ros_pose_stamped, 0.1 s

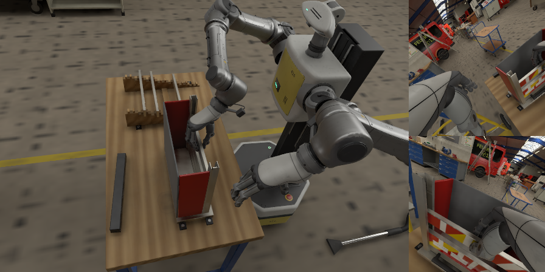R 545 293 223, 1 26 -97, 99 15 5, 7, tips 17 38 134, 24 62 135, 6 61 135, -12 60 132. L 454 579 403, 0 0 -100, -100 0 0, 104, tips 9 10 133, 25 -112 135, 6 -113 135, -11 -113 131. Base. Camera 691 868 970, -17 -63 -76, -98 16 9
right_pose: {position: {x: 0.5454, y: 0.2930, z: 0.2231}, orientation: {x: -0.644, y: -0.754, z: -0.101, w: 0.081}}
right_gripper: {position: 0.0070}
right_thumb: {thumb_x: 0.0166, thumb_y: 0.0384, thumb_z: 0.1340}
right_index: {index_x: 0.0245, index_y: 0.0621, index_z: 0.1353}
right_middle: {middle_x: 0.0063, middle_y: 0.0612, middle_z: 0.1354}
right_ring: {ring_x: -0.0117, ring_y: 0.0598, ring_z: 0.1317}
left_pose: {position: {x: 0.4542, y: 0.5794, z: 0.4031}, orientation: {x: 0.707, y: -0.707, z: -0.001, w: 0.001}}
left_gripper: {position: 0.1037}
left_thumb: {thumb_x: 0.0088, thumb_y: 0.0100, thumb_z: 0.1331}
left_index: {index_x: 0.0249, index_y: -0.1125, index_z: 0.1348}
left_middle: {middle_x: 0.0065, middle_y: -0.1126, middle_z: 0.1353}
left_ring: {ring_x: -0.0113, ring_y: -0.1132, ring_z: 0.1313}
base: {forward: 0.0000, left: 0.0000, turn_left: 0.000}

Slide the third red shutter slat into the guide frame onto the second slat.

right_pose: {position: {x: 0.5444, y: 0.2928, z: 0.1891}, orientation: {x: -0.645, y: -0.753, z: -0.101, w: 0.080}}
right_gripper: {position: 0.0000}
right_thumb: {thumb_x: 0.0126, thumb_y: 0.0555, thumb_z: 0.1280}
right_index: {index_x: 0.0233, index_y: 0.0524, index_z: 0.1318}
right_middle: {middle_x: 0.0057, middle_y: 0.0554, middle_z: 0.1332}
right_ring: {ring_x: -0.0114, ring_y: 0.0579, ring_z: 0.1303}
left_pose: {position: {x: 0.4539, y: 0.5793, z: 0.4032}, orientation: {x: 0.707, y: -0.707, z: -0.001, w: 0.001}}
